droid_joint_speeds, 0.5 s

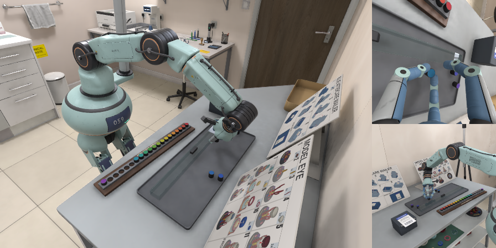R joints -2 64 53 25 85 -84, 544 124 56, -45 41 -80, 29 91 30, 28, tips 0 -18 147, 26 15 147, -15 9 147. Torso joints 300. Base. Camera 798 -527 604, -44 69 -58, 84 55 2

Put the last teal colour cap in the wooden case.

[0.31, -0.49, 0.89, 0.04, -0.38, -0.15, 0.91, 0.000, 0.000, 0.000, 0.000, 0.000, 0.000, 0.000, 0.000, 0.000, 0.000, 0.000, 0.000, 0.000]
